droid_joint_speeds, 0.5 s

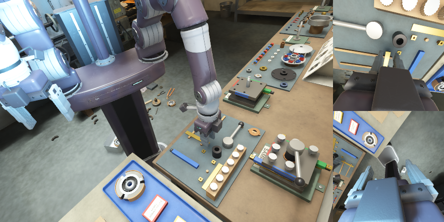R joints 4 -8 13 119 0 56 16, 330 -208 330, 0 0 -100, -34 -94 0, 94. L joints 3 40 25 100 0 16 18, 424 207 48, -1 0 -100, 37 -93 0, 32. Torso joints 789. Base. Camera 790 -48 613, -71 23 -67, 45 88 -16

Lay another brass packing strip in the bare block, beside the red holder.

[0.00, 0.00, 0.00, 0.00, 0.00, 0.00, 0.00, 0.00, 0.00, 0.10, 0.03, -0.06, 0.00, -0.06, 0.00, 0.66, 0.000, 0.000, 0.000, 0.000]
